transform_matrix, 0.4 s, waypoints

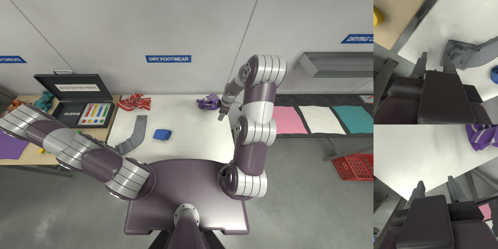R 470 -225 1013, 1 0 -100, 94 -35 1, 60. L 254 497 896, 11 -16 -98, 58 -79 20, 44. Base. Head 0 60. Camera 9 3 1688, 50 0 -87, 0 -100 0
right matrix: 0.346 0.938 0.009 0.470 0.938 -0.346 -0.003 -0.225 0.001 0.010 -1.000 1.013; gripper: 0.060
left matrix: 0.809 0.578 0.107 0.254 0.588 -0.792 -0.164 0.497 -0.010 0.196 -0.981 0.896; gripper: 0.044
base: 0.000 0.000 0.000
head: 0.000 1.048

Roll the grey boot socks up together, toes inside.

right matrix: 0.346 0.938 0.009 0.470 0.938 -0.346 -0.001 -0.226 0.003 0.009 -1.000 1.013
left matrix: 0.808 0.580 0.102 0.276 0.589 -0.794 -0.150 0.469 -0.006 0.181 -0.983 0.884
